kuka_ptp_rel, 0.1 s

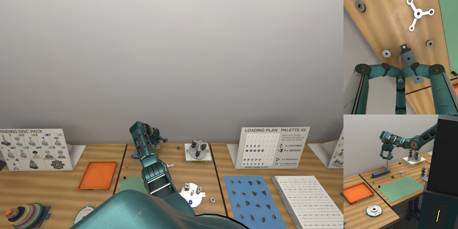R joints -75 38 56 -39 -87 -100, 277 477 970, -1 0 -100, -100 8 1, 3, tips 0 -10 135, 8 5 135, -8 5 136. Torso joints 833. Base. Head 50 46. Camera 82 61 1729, 45 53 -72, 76 -65 0

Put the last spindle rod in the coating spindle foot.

PTP_REL {A1 2.52, A2 -0.01, A3 -0.27, A4 -0.01, A5 0.76, A6 -0.59}
GRIP(0.0)
